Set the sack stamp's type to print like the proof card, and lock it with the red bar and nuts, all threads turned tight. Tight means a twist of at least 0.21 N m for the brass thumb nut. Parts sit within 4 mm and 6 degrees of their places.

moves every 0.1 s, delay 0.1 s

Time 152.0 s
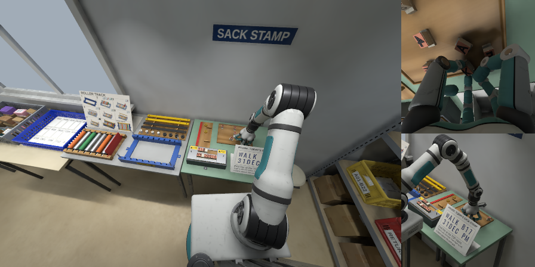C552 R577703390491599504513505401019t500476647i526491609m509512647r492512648l474492608e565561326

Rt500504499m496496498r502497498
Rt500506498m495494497r502496497
Rt500507497m495493497r503495496
Rt500508496m495493496r503494496
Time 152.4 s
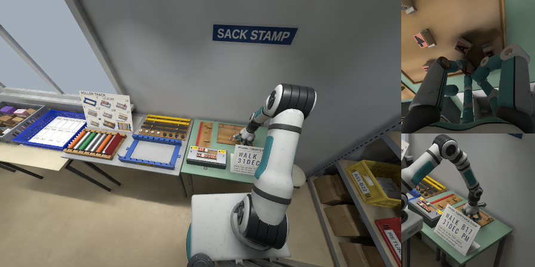C552 R577703390491599504513505401017t500476648i526491609m507511647r492511647l474492608e565561326

Rt500509495m495492495r504493496
Rt500509494r505493496
hold
hold
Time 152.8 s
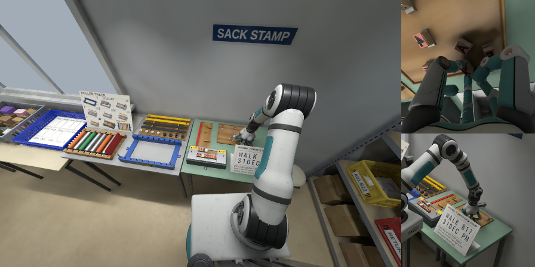C552 R577703390491599504513505401016t500477646i526491609m507510647r492510647l474492608e565561326

R492487496500492499500
R483475493500482499500
R474471490500469498500
R468475488500459497500
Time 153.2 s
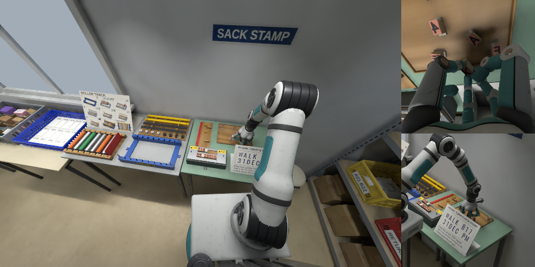C552 R573696388491600502531505405016t500477646i526491609m507510647r492510647l474492608e562557323

R464477486499452498500
R463478486499450499500
R464479486498450499500
R463480486498449500500
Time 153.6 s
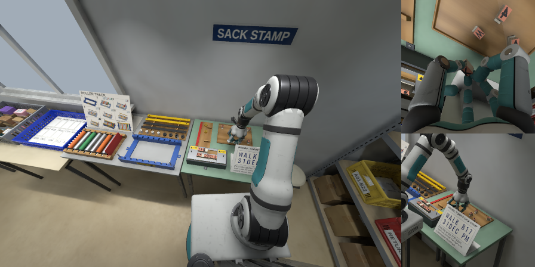C552 R558687383495600497586502448016t500477646i526491609m507510647r492510647l474492608e554550317

R463481486497449501500
R463482486496450502500
R462482486496450503500
R462483485495450503500
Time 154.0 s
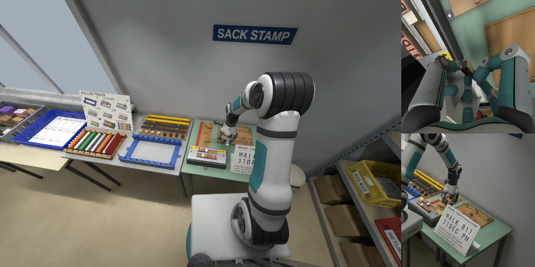C552 R541679377500600490598502521016t500477646i526491609m507510647r492510647l474492608e545545312

R462484485495450504500
R462487485494450505500
R462493485494452506500
R463502486494456506500
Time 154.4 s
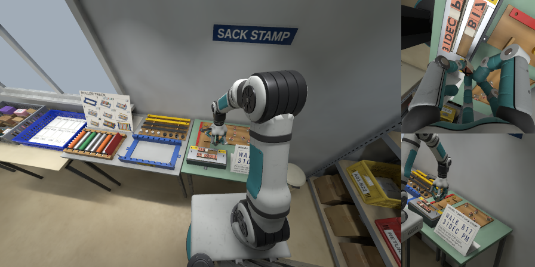C552 R525673370504599484557511582016t500477646i526491609m507510647r492510647l474492608e538542307

R473514489495467505500
R485522494497480504500
R495517497499491502500
R500505499500497501500
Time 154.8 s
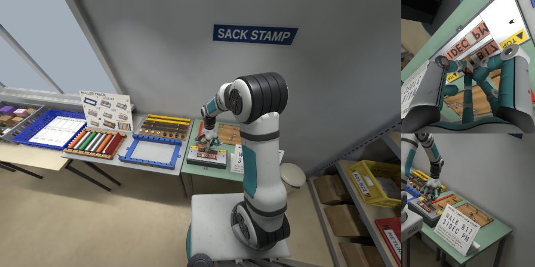C552 R515680366506598480517519597016t500477646i526491609m507510647r492510647l474492608e532545310

R501499499
hold
R501499499
R502499499504500501500
